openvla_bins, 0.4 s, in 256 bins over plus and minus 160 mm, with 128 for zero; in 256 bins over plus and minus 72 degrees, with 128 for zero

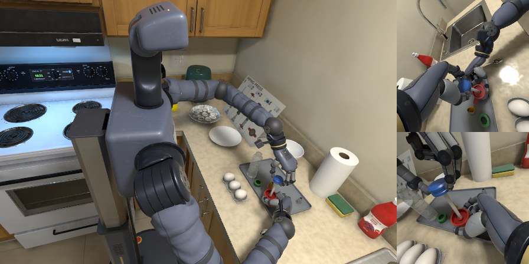R 319 283 929, -33 -6 94, 94 -15 32, 30, tips 17 16 124, 16 78 125, 6 45 63, -10 43 56, -22 42 51. L 325 192 862, -8 79 61, -63 -52 58, 31, tips 16 -24 124, 23 -69 124, 6 -71 125, -10 -42 56, -22 -41 51. Base. Camera 1719, 9 -79 -61

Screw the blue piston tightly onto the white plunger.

128 130 130 128 128 128 41 128 128 128 128 128 128 128 128 128 128 128 128 128 128 128 128 129 129 124 167 158 40 128 128 128 128 128 128 128 128 128 128 128 128 128 128 128 128 128 128
